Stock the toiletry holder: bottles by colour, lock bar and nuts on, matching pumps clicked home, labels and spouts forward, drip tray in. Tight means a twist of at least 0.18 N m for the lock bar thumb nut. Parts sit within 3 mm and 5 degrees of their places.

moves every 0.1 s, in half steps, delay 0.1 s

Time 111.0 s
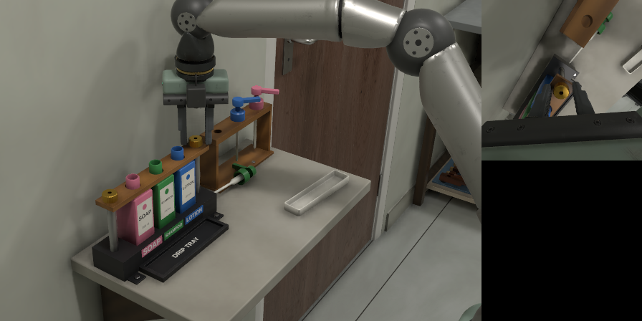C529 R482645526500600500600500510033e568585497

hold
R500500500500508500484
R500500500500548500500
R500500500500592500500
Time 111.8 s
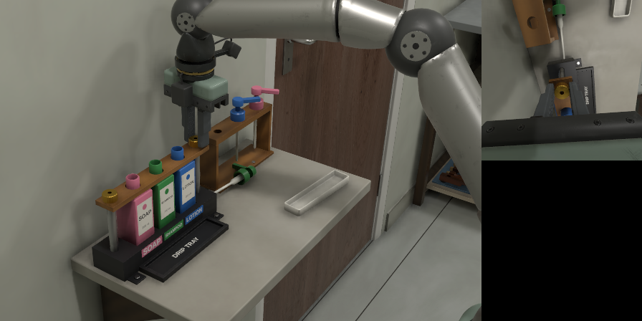C529 R482645526500600500569500428023e566584492

R497500503500616500500
R497500503501618501500
R496500504501616501500
R496500504501616501500
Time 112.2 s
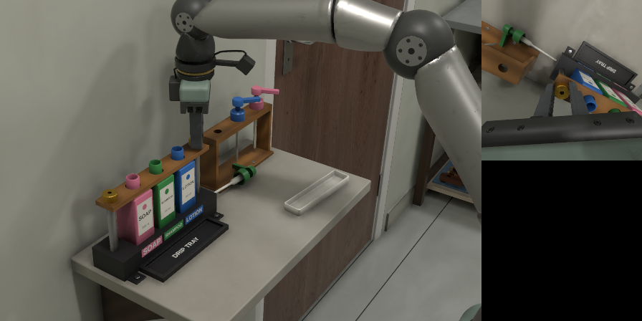C529 R482645525501600500488500401023e564583488

R497500506501616501500
R496500507503616500500
R497500509503616500500e493500490
R497500509503618500500
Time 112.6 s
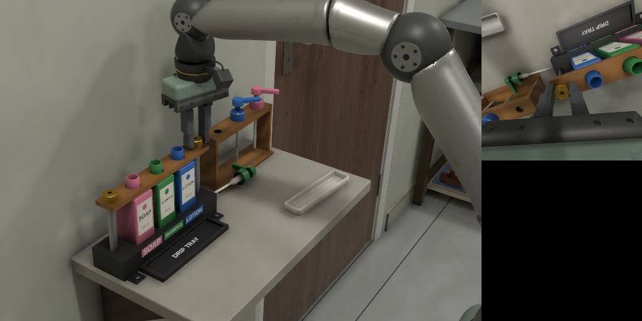C529 R482645525501600499416500446023e562583484

R499500510503616500500
R499500510503616500500
R502500510503618500500
R502500510503616500500
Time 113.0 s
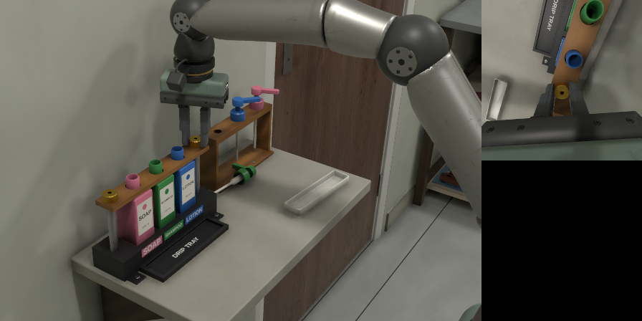C529 R482645525500600499405500530023e561583481

R503500508501616499500
R504500510501608499500
R506500508503568497500
R506500508503516497511
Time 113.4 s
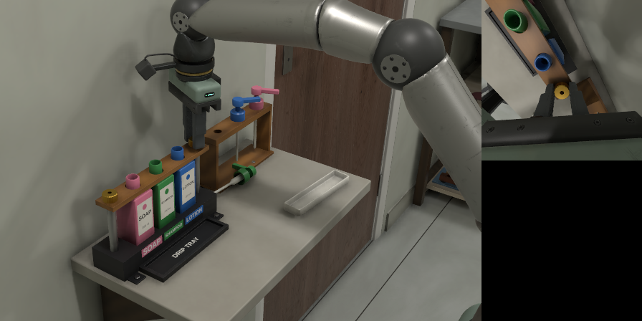C529 R481645525499600499450500587023e559583478

R504500507501456499500
R500500500500408500500
R500500500501386499500
R500500500501384499500
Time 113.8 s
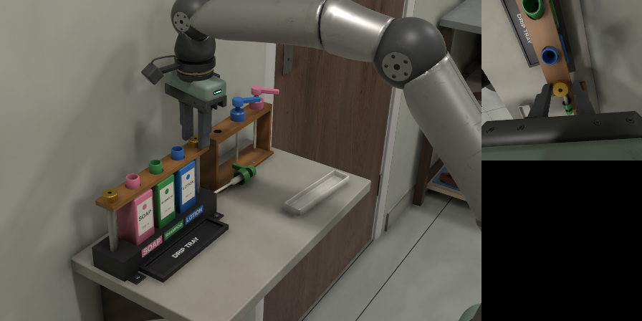C529 R482645526500600500423500564034e559583479

R500500500500384500500
R500500500500384500500
R500500500500384500500
R499500499499384499500
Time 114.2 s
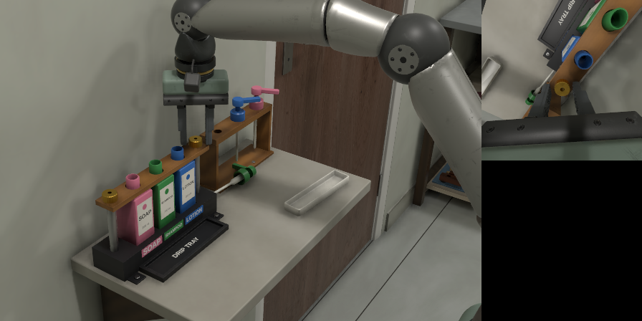C529 R482645526500600501402500481034e561583482

R500500500499386499500
R500502500500386500500
R501500499500384500500
R500500500500384500500
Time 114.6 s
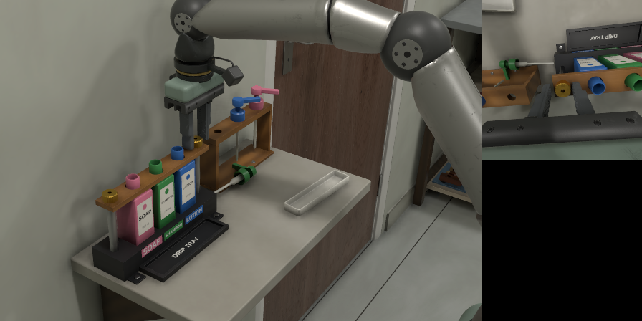C529 R482645526500600500452500412034e563583486

R500500500500384500500
R500500500500384500500
R500500500500384500500
R500500500500384500500
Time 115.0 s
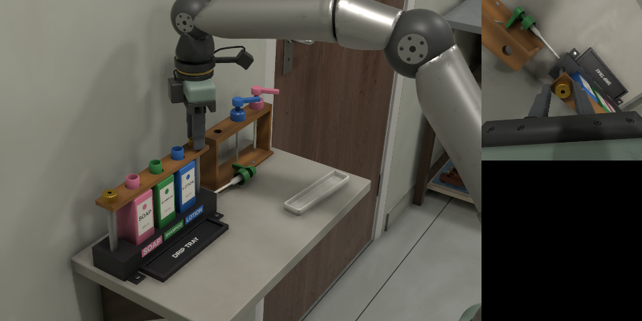C529 R482645526500600500527500404034e565583489

R500500500500384500500
R500502500500384500500e509508525
R500500500500386500500
R500500500500394500500
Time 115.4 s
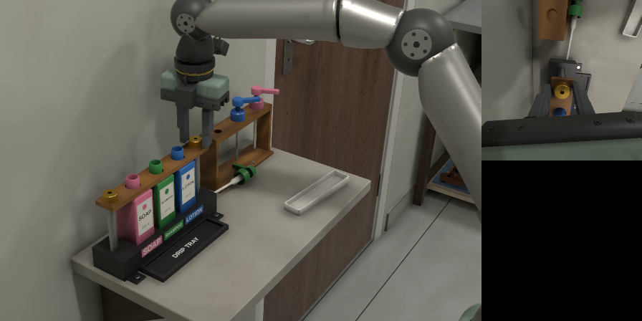C529 R482645526500600500591500460034e567584494

R499500499500434500500
R500500500500484500484
R500500500500544500500
R500500500500592500500
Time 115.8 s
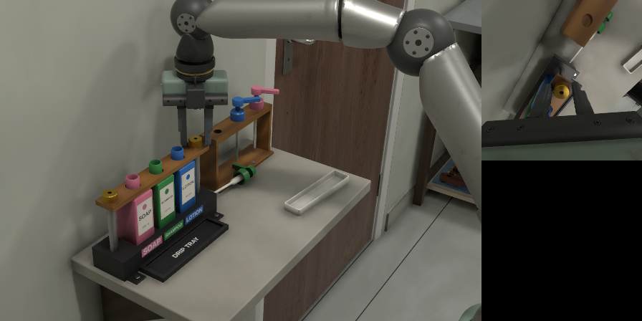C529 R482645526500600500600500508032e568585497

R500500500500614500500
R500500500500616500500
R500500500500616500492
R497500500500616500500
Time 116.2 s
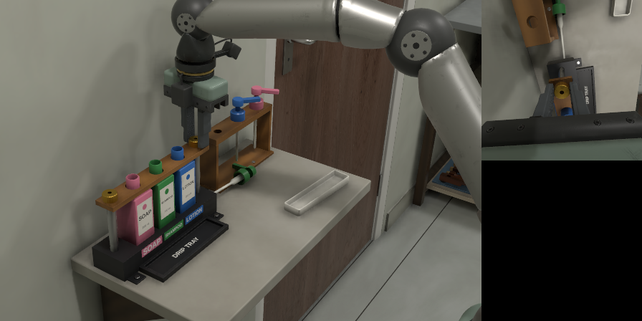C529 R482645525500600500569500428024e566584493

R497500500500616500500
R497500503500616500500
R497500503500616500500
R497500503500616500500
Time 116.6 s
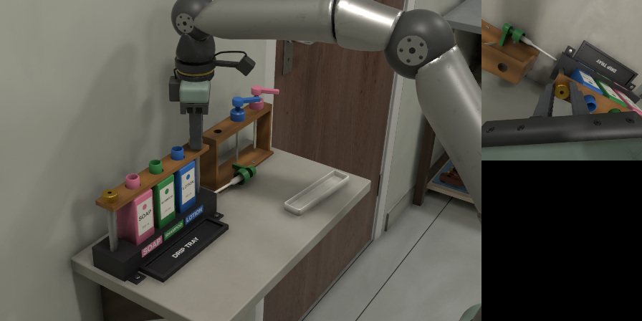C529 R482645525500600500488500401024e564583488

R497500503500616500500
R496500504500616500500
R497500506503618500500
R497500506503618500500
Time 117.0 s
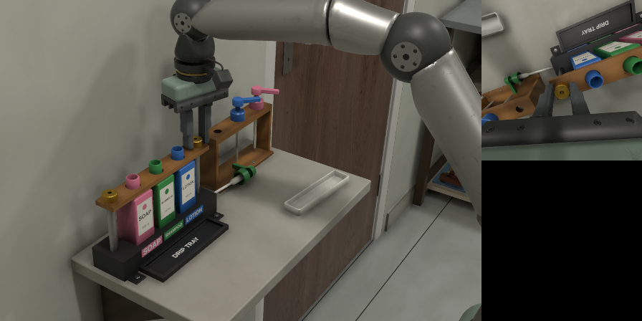C529 R482645525500600499423500437024e562583484

R499500507503616500500
R500500506503616500500
R500500506503616500500
R501500507501616499500
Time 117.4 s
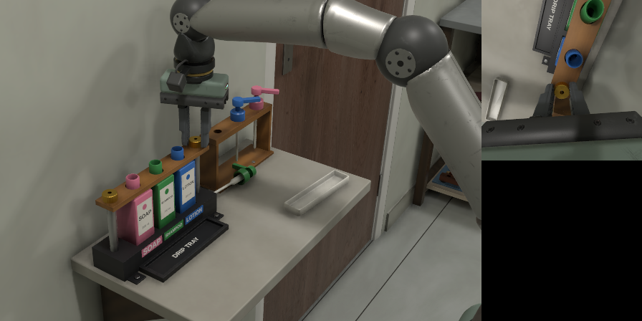C529 R482645525500600499405500530024e560583480

R501500507501616499500
R503500506501608499500e493500490
R503500506501568499500
R503500506501524499500
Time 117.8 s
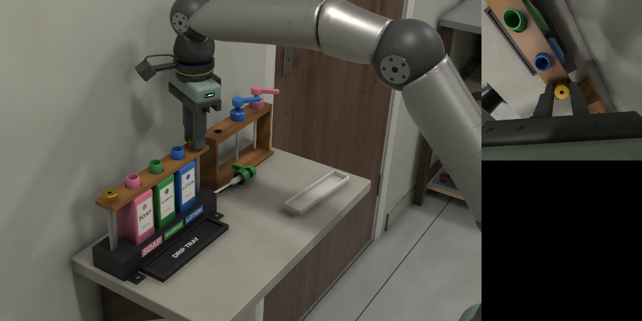C529 R481645525500600500456500590024e558583477

hold
R504500504501500499500
hold
R500500500500500500500
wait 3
R503500503501450499510
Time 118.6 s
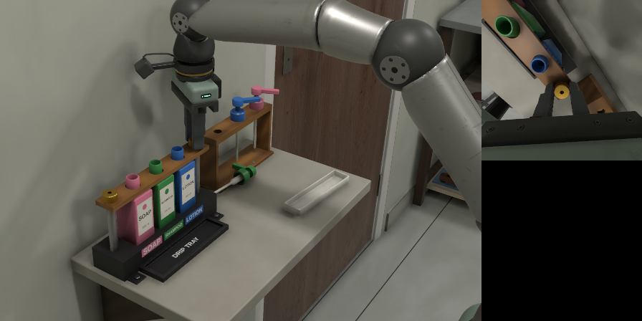C529 R481645525500600500461500592024e558583477

R504500504501402499509
R501500504500384500500
R500500500500384500500
R500500500500384500500
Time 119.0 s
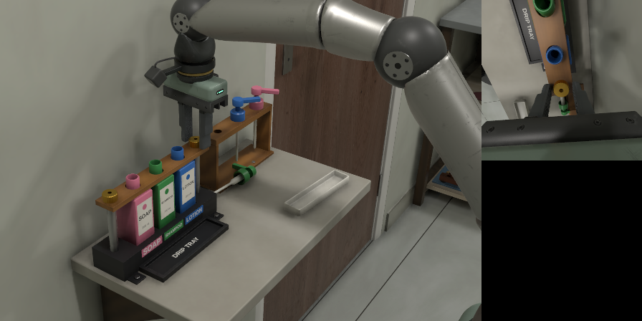C529 R482645526500600500423500564033e559583479

R501500501500384500500
R501500501500384500500
R500500500500384500500
R500500500499384499500
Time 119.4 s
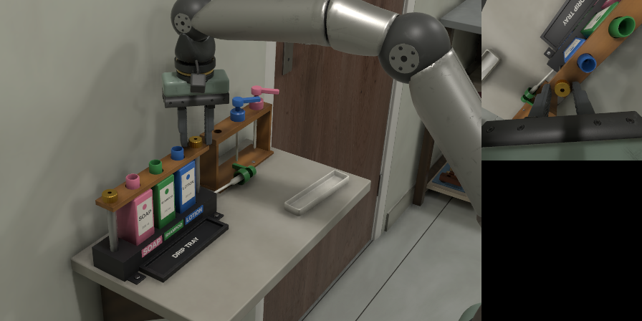C529 R482645526500600500404500470033e562582483

R500500500499384499500
R500500500500384500500
R500500500500384500500
R500500500500386500500
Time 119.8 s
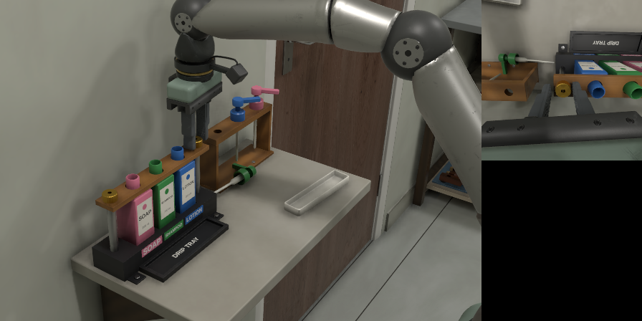C529 R482645526500600500462500407033e563583487

R501500501500386500500
R501500501500384500500
R500500500500384500500
R500500500500384500500
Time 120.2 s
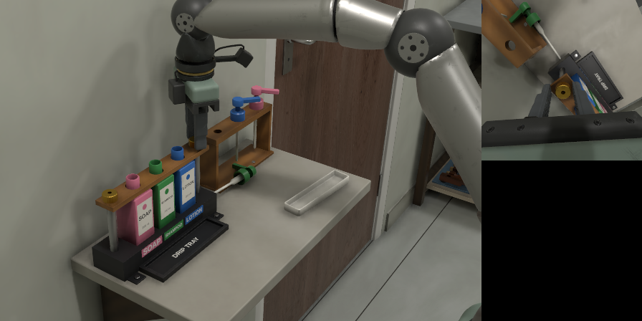C529 R482645526500600500547500412033e565583491

R500500500500384500500
R500500500500384500500
R500498500500392500500
R500500500500434500500
